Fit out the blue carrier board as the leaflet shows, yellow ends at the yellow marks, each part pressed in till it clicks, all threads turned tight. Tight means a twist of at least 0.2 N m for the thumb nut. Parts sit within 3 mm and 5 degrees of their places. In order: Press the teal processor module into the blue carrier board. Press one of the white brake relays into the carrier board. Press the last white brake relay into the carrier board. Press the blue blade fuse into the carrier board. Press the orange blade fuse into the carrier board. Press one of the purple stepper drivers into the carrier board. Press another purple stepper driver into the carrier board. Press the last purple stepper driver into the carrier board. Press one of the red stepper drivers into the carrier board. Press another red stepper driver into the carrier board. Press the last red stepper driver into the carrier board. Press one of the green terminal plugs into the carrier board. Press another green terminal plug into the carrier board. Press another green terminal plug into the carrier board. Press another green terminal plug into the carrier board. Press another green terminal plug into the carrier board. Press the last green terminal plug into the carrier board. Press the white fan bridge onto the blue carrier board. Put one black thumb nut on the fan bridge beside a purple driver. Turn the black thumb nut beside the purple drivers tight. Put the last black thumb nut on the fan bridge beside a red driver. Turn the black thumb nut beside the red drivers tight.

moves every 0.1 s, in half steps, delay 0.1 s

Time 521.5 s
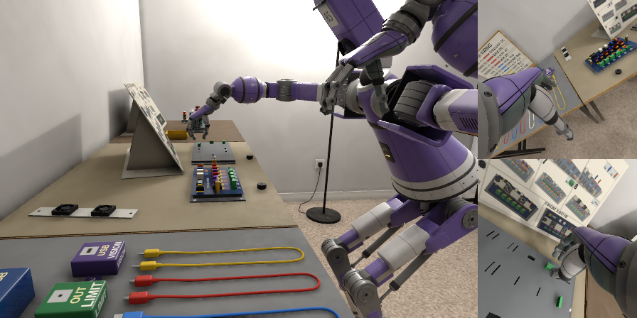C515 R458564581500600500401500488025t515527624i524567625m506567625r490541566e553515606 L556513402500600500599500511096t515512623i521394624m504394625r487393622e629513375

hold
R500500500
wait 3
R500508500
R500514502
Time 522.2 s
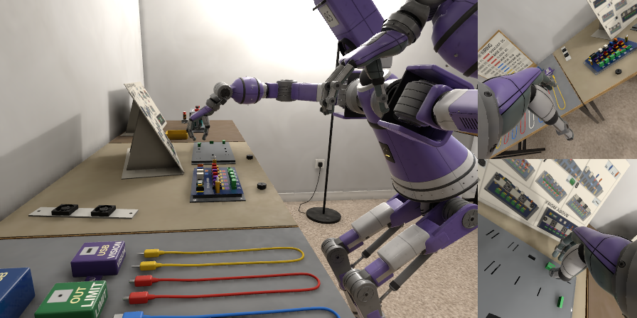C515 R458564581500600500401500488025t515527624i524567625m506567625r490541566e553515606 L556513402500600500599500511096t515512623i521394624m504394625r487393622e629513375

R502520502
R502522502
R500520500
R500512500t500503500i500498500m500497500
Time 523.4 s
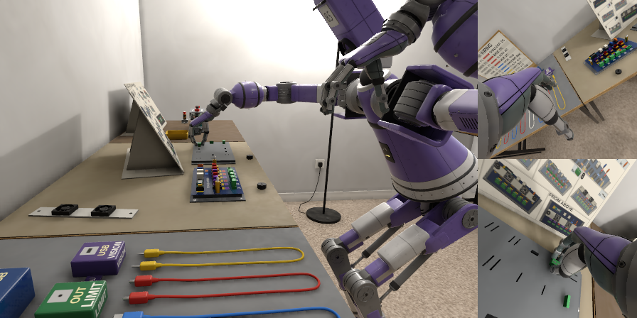C515 R458570581500600500401500488010t515534625i524560625m506558626r490541566e553517606 L556513402500600500599500511096t515512623i521394624m504394625r487393622e629513375

R500498500t501506498i499498499m500497498r500500499
R500488500t501511497i499497499m500494498r500500497
R500472498t501512497i499496498m500494498
R504446490i499495498r500500497
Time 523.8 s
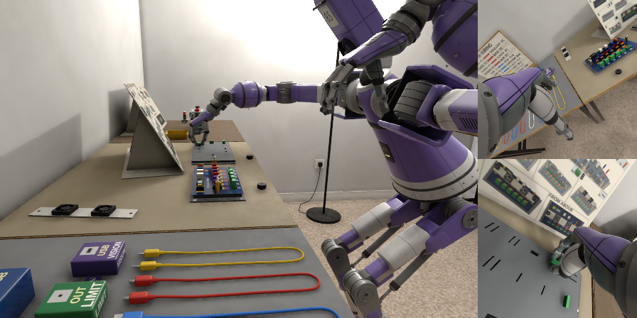C515 R458570581500600500401500488008t515535624i523559625m506558625r490541565e553517606 L556513402500600500599500511096t515512623i521394624m504394625r487393622e629513375

R509426478m499494498r500500497
R516428457
R525442431r500500497
R532464411500500500500
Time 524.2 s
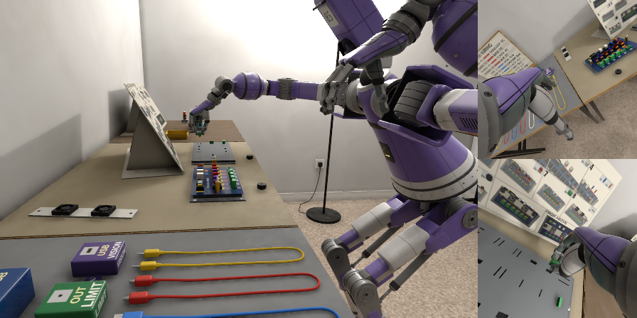C515 R460556576500600500401500488008t515536624i523559625m506558626r490541561e553513607 L556513402500600500599500511096t515512623i521394624m504394625r487393622e629513375

R536484403r500501497e488484490
R536496397e483486483
R536500395e479492479
R538500396r500501498e473494473
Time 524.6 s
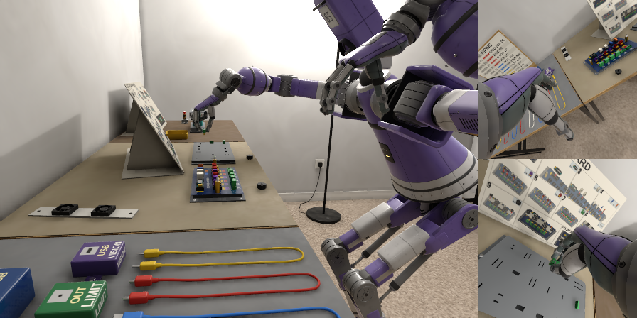C515 R467552557500600500401500488008t515535624i523559625m506558626r490541558e551510605 L556513402500600500599500511096t515512623i521394624m504394625r487393622e628514375

R538500400e471492469
R536500399e469490465
R536500397
R538500398
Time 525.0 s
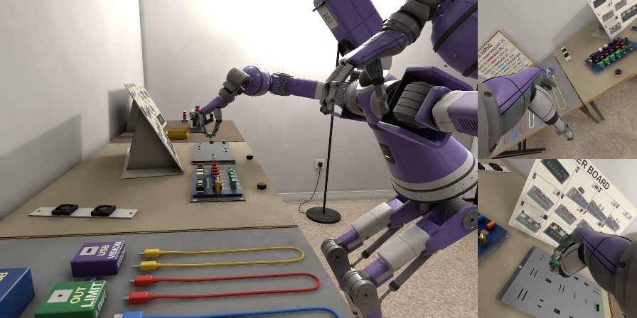C515 R475551535499600500401500488008t515535624i523559625m506558626r490542556e545508598 L556513402500600500599500511096t515512623i521394624m504394625r487393622e628514375

R538500396
R538502398t499510496r500501500
R538500398
R536500397
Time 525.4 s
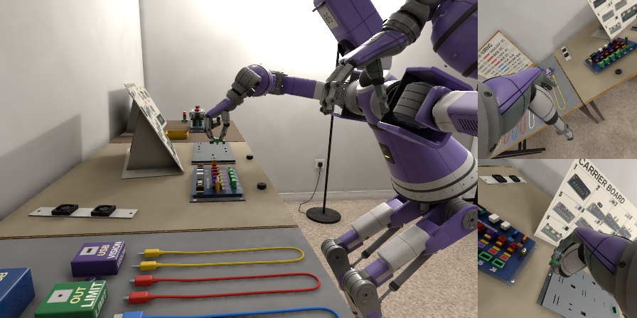C515 R484552510500600500401500488007t515536624i523559625m506558626r490543556e535506582 L556513402500600500599500511096t515512623i521394624m504394625r487393622e628514375

R536504399500502500500e469488421
R534518405
R530530417
R523546441
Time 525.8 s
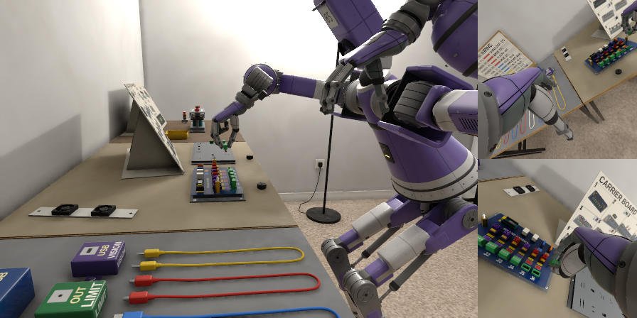C515 R491553492500600500401500489007t514535624i523559625m506558626r490543556e530505569 L556513402500600500599500511096t515512623i521394624m504394625r487393622e628514375

R513548467
R507540486
R502526496
R500512500
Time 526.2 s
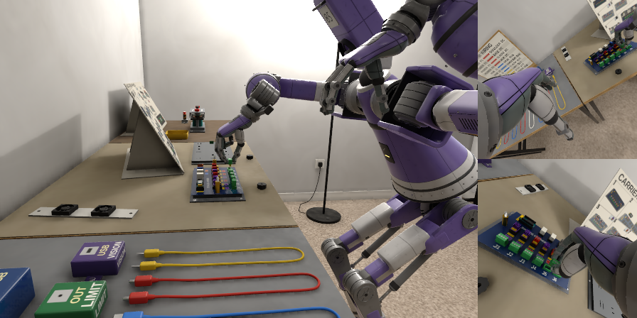C515 R494562483500600500401500489007t514535624i523559625m506558626r490543556e528509561 L556513402500600500599500511096t515512623i521394624m504394625r487393622e628514375

hold
hold
hold
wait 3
R500504500
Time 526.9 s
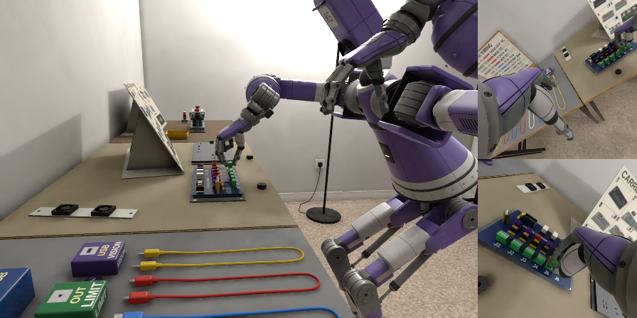C515 R494564483500600500401500489007t514535624i523559625m506558626r490543556e528510561 L556513402500600500599500511096t515512623i521394624m504394625r487393622e628514375

R500508498500498500500
hold
hold
hold
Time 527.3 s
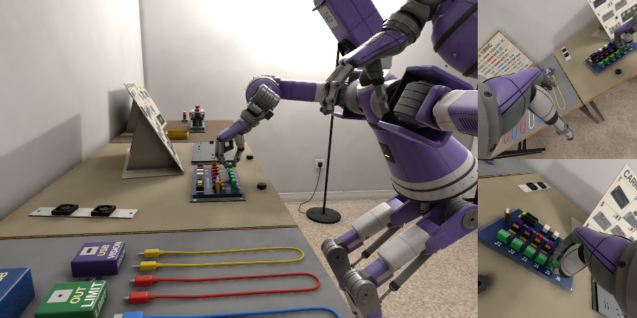C515 R494565482500600500401500488007t514535624i523559625m506558626r490543556e528511561 L556513402500600500599500511096t515512623i521394624m504394625r487393622e628514375

R502504500t501516495i499492497m500491495
R500506500t502520493i499490497m500489494
R500510502t502521492m500488494
R500512502
R500514502
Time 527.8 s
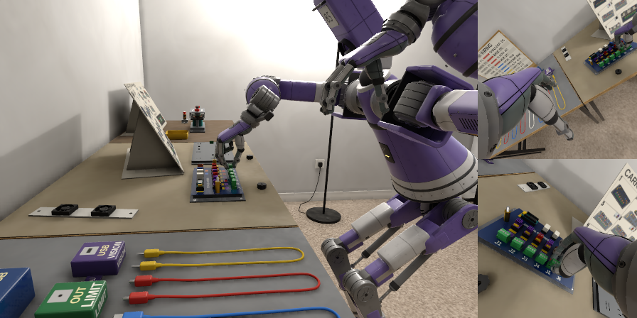C515 R494566483500600500401500488006t515536624i524558625m507557625r490543556e528511561 L556513402500600500599500511096t515512623i521394624m504394625r487393622e628514375

R500516500
hold
R502514500
hold
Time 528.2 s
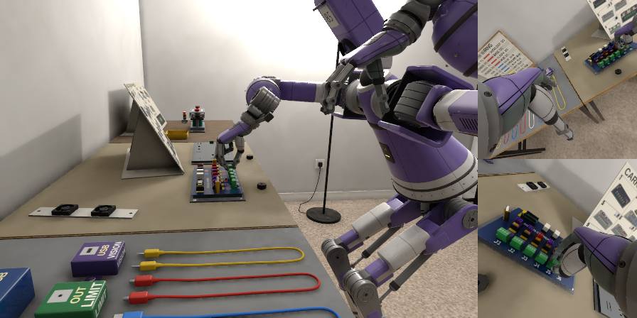C515 R494566483499600500401499488006t514536624i524557625m507557625r490543556e528512561 L556513402500600500599500511096t515512623i521394624m504394625r487393622e628514375

hold
R502518500t503525490i498489496m498487494
R502522500i498489495m498486493
R502524500t503526489
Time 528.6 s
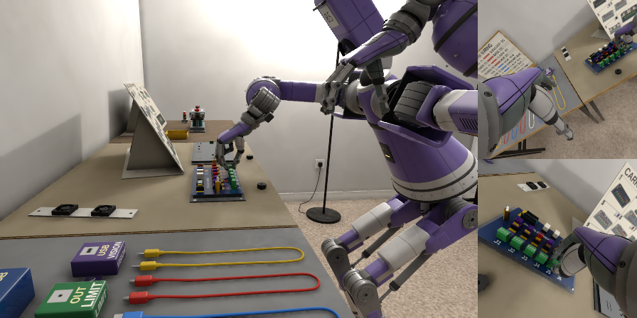C515 R494567483499600500401499488006t514536624i524557625m506557625r490543556e528512561 L556513402500600500599500511096t515512623i521394624m504394625r487393622e628514375

R502524500t504526489
R500524500
R502522500
hold
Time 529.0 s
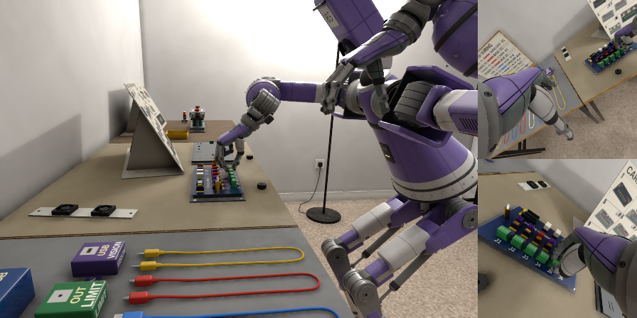C515 R494568483499600500401499488006t514536624i524557624m506557625r490543556e528513561 L556513402500600500599500511096t515512623i521394624m504394625r487393622e628514375

hold
R502514500
R502506498
R502500498
R502496498
